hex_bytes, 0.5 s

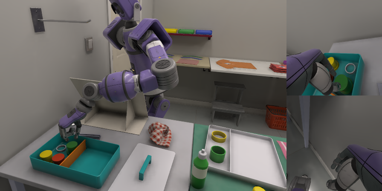R -225 704 1271, 40 92 4, -91 40 -8, 30, tips 15 24 124, 21 69 126, 4 69 125, -12 70 122. L -291 483 658, 0 100 0, 88 0 47, 9, tips 15 -30 124, 15 -64 125, 6 -44 74, -10 -40 66. Base. Camera 1388, 1 40 92, 100 -2 0

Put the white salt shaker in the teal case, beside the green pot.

800800800800800800AFF80080080080080080080080080080080080083A8037E98027FF83BD477FF85880C8077B3801800800800800800800800800800
